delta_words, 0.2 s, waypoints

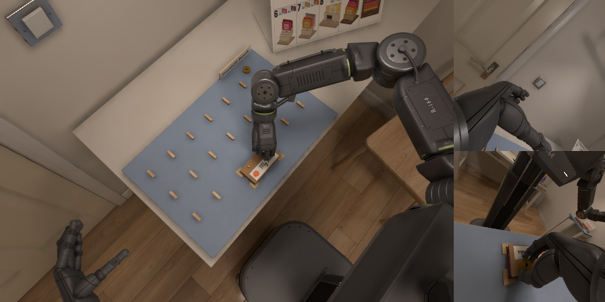R 135 819 298, 0 100 0, 12 0 -99, 19, tips 13 23 104, 20 54 105, 5 55 105, -8 34 55, -18 33 49. L -196 528 27, 46 -1 89, 89 -1 -46, 81, tips 13 10 103, 18 -89 104, 3 -89 105, -11 -90 102, -24 -88 86. Camera 868, 3 94 33, 100 -3 0

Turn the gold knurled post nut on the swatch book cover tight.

R right 0 cw 5 close 15t501516495i499493497m500494497r500500498l501500498 L right 0 tipaway 0
